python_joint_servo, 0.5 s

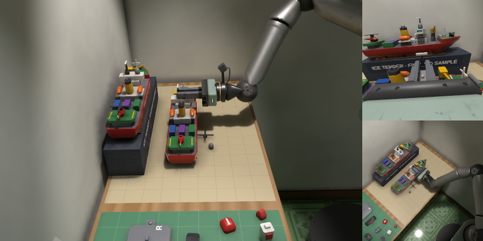R joints 48 69 43 107 -25 -62 -31, 723 -112 123, 100 0 -1, 0 -100 0, 13. Torso joints 513. Camera 660 850 649, 6 -83 -55, -100 -3 -6
arm.servo_j([0.840, 1.210, 0.753, 1.874, -0.438, -1.086, -0.548])
arm.gripper.move(0.013)
torso.move(0.513)

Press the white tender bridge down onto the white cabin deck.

arm.servo_j([0.843, 1.235, 0.758, 1.865, -0.450, -1.089, -0.559])
arm.gripper.move(0.003)
torso.move(0.515)
